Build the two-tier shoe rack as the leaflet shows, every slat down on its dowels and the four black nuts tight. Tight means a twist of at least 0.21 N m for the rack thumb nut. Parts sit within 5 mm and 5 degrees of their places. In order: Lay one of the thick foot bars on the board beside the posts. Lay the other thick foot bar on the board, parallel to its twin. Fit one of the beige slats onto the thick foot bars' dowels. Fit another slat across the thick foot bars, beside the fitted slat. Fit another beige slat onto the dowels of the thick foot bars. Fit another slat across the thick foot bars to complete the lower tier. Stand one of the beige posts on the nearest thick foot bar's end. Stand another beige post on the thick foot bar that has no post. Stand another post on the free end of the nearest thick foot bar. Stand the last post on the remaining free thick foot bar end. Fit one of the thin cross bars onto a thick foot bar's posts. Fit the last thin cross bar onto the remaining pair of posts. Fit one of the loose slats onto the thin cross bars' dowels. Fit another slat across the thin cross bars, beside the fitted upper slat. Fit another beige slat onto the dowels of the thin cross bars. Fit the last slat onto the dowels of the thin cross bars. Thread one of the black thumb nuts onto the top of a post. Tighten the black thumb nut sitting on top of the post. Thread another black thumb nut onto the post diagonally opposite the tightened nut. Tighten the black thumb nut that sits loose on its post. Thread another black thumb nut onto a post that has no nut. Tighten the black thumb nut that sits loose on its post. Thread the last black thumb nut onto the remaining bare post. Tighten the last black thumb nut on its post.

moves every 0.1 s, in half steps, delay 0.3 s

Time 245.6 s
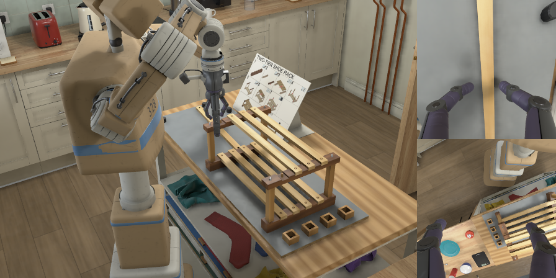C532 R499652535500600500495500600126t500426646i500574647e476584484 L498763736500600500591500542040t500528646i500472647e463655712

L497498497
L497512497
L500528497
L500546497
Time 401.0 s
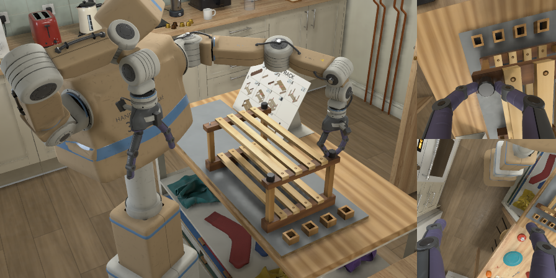C532 R460653489500600500559500581126t500426646i500574647e411584464 L597724592500600500405500470022t500520645i500480646e550640613

L492496504500606500500
L494496502500606500500i500526488
L494496502500608500500t500483493
L494496502500606500500i500525489e500500492
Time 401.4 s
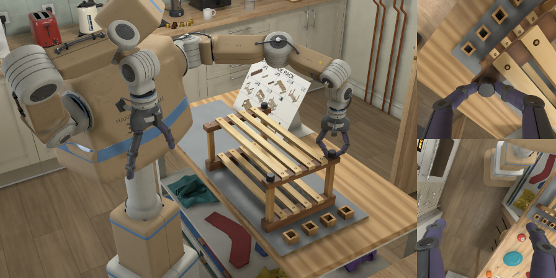C532 R460653489500600500559500581126t500426646i500574647e411585465 L597724592500600500406500533021t500519645i500481646e550637615

L494496500500606500500e500510488
L494496500500608500500
L494496500500606500500t500484494i500524490e500504490
L494496500500606500500
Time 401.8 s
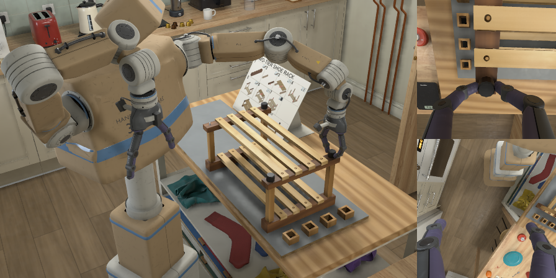C532 R460653489500600500559500581126t500426646i500574647e411584465 L597724592500600500455500590021t500519645i500481646e550634616

L494496500500606500500e498506488
L494496500500606500500
L494496500500606500500t500485494i500523490e502506490
L494496500500608500500e502508490
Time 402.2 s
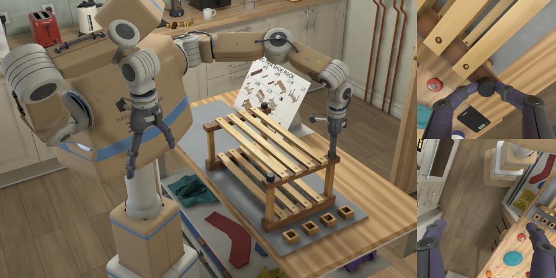C532 R460653489500600500559500581126t500426646i500574647e411584465 L597724592500600500532500595021t500519645i500481646e550634616

L494496500500606500500i500522491e502508490
L494496500500608500500
L494496500500606500500e502504490
L494496500500610500500e502508490
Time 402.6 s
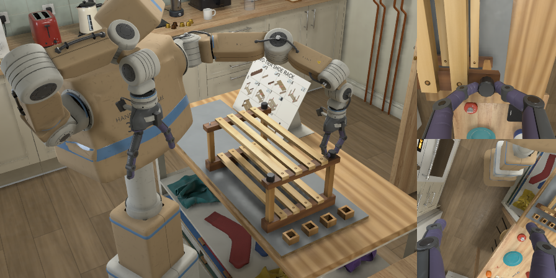C532 R460653489500600500559500581126t500426646i500574647e411584464 L597724592500600500589500546021t500519645i500481646e550635615

L494496502500606500500e502508492
L494496500500606500500e502506492
Re506498498 L494496500500606500500
L492496500500608500500e502504490
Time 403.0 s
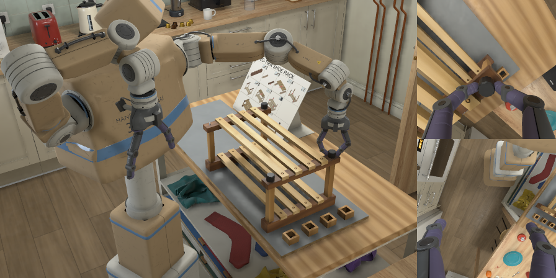C532 R460653489500600500559500581126t500426646i500574647e411585465 L597724592500600500595500469021t500519645i500481646e550635615

L494496500500608500500e502508492
Re504502500 L494498502500606500500e500508494
L494496502500608500500
L494496502498602500500e502500496
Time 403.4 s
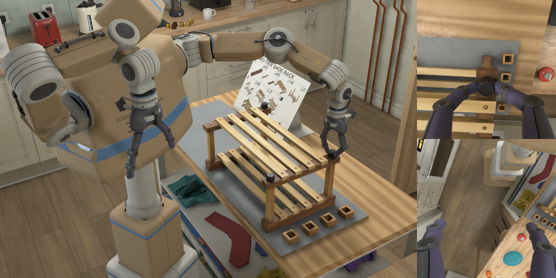C532 R460652489500600500559500581126t500426646i500574647e411584465 L597724592500600500546500411021t500519645i500481646e550634615

L494496500500574500500
L494496500500530500500t500486495i500522491
L494496500
hold
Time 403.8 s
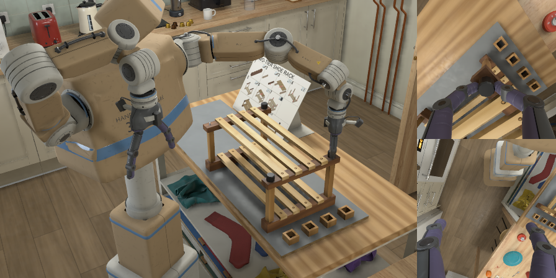C532 R460653489500600500559500581126t500426646i500574647e411584465 L597724592500600500471500404021t500519645i500481646e550634615

Li500521491
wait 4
Lt500492497i500513496
Lt500499500i500502500
Lt500502500i500498500
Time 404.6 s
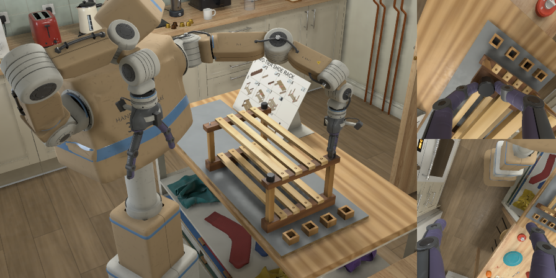C532 R460653489500600500559500581126t500426646i500574647e411584465 L597724592500600500459500409022t500520646i500481647e550634615

Lt500504500i500496500
Lt500504500
Li500497500
L496496500
Lt500501500
L494496500500484500500t500501500i500499500
L494498500500444500500t500501500
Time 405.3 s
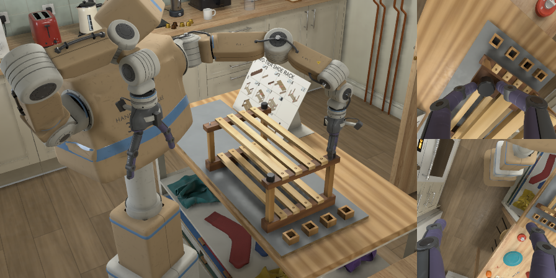C532 R460653489500600500559500581126t500426646i500574647e411584465 L597724592500600500459500409030t500524646i500477647e550634615

L494498502500408498500t500501500
L496496502500394498500
L494496502500392500500
L494496500500390500500
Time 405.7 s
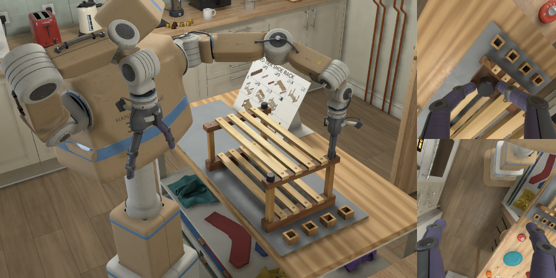C532 R460653489500600500559500581126t500426646i500574647e411584465 L597724592499600500476500403033t500525646i500475647e550635615

L492498500500390500500e498510486
L492496500500392500500e498502490
L494496502500390500500e498502490
L494496502500390500500e498504490
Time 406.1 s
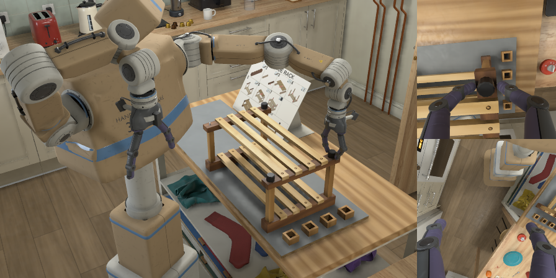C532 R460653489500600500559500581126t500426646i500574647e411584465 L598724592500600500552500414033t500526646i500475647e550639614

L494496500500390500500e498504488
L492496500500390500500e498504490
L492496500500390500500e498504490
L494496502500392500500e498502490
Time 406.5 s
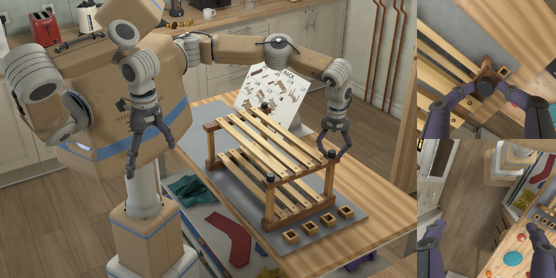C532 R460653489500600500559500581126t500426646i500574647e411584464 L598724592500600500597500477033t500526646i500475647e550639614

L494498502500392500500e498504490
L492496500500392500500e498504490
R496498500 L492496502500390500500e500502492
L492496502500390500500e498502492
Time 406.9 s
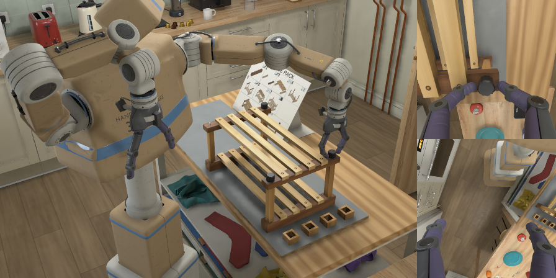C532 R460653489500600500559500581126t500426646i500574647e411584464 L598724592500600500584500553033t500526646i500475647e550639614

L494496500500390500500e496500488
L494496500500392500500
L494496500500390500500e498500490
L492498502500392500500
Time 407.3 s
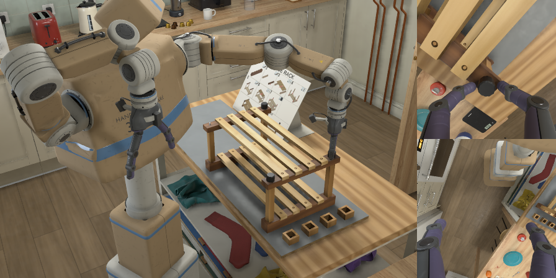C532 R460653489500600500559500581126t500426646i500574647e411584465 L597724592500600500521500598033t500526646i500475647e550639614

L492496502500390500500e500502492
L494496502500392500500e498500492
L494496500500392500500
L492496500500388498500e500506496
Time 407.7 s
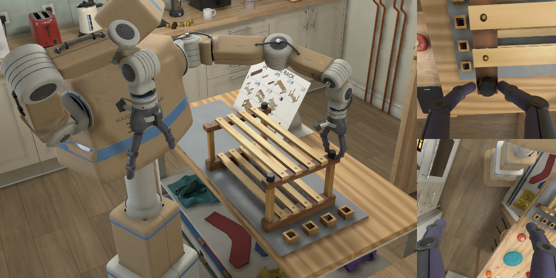C532 R460653489500600500559500581126t500426646i500574647e411584465 L598724592500600500445500584033t500526646i500475647e550639614

L492496502500408498500e500504498
L494496502500446500500e498500490
hold
L494496500
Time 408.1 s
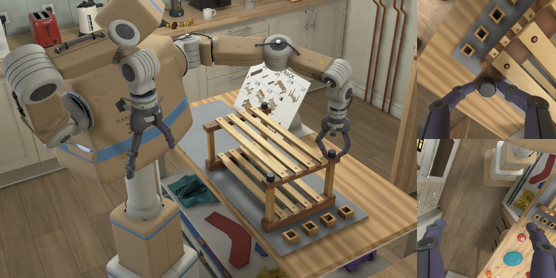C532 R460653489500600500559500581126t500426646i500574647e411584465 L597724592500600500402500520033t500526646i500475647e550639614

hold
Lt500496500i500505500
L492496502
Lt500496500i500505500
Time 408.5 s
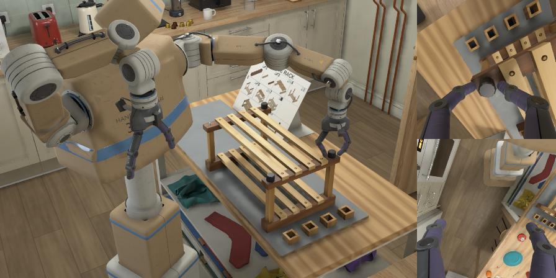C532 R460653489500600500559500581126t500426646i500574647e411584465 L597724592499600500400499496033t500526646i500475647e550639613

Lt500496500i500505500
Lt500496500i500505500
Lt500491497i500514495
Lt500480491i500531484
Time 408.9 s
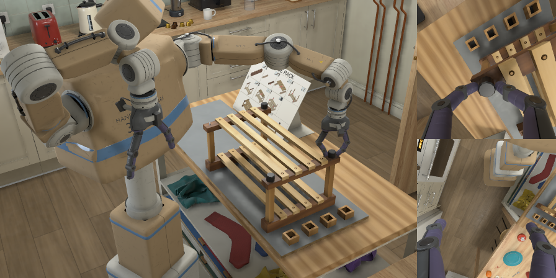C532 R460653489500600500559500581126t500426646i500574647e411584465 L597724592500600500400500496024t500521646i500480647e550639614

Lt500469483i500544471
Lt500469483i500544471
Lt500468483i500545471
Lt500469483
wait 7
L494494502500516500500
L494494502500556500500
L494496502500590498500
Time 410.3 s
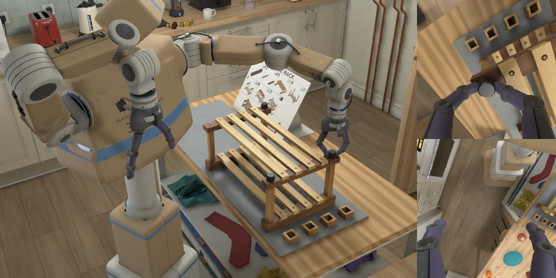C532 R460653489500600500559500581126t500426646i500574647e411584465 L597724592500600500400500496020t500519645i500482646e550639614

L494496502500602498500
L494494502500604500500
L494496502500606500500
L494496500500604500500e496502490
